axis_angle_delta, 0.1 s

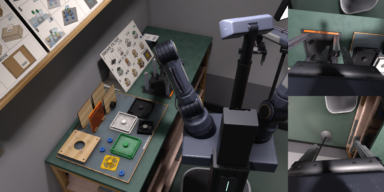R 362 -105 273, 0 0 -100, 0 100 0, 110. L 339 348 137, 0 1 -100, -97 26 0, 36. Base. Camera -1021 200 1345, 70 15 -70, 15 -99 -7

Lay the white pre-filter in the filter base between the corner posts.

right position: 0.0 0.0 0.0; rotation: 0.35 -0.94 -0.01 0.1
left position: 0.0 0.1 1.4; rotation: -0.80 -0.52 -0.30 0.1
base: 0.0 0.0 0.0
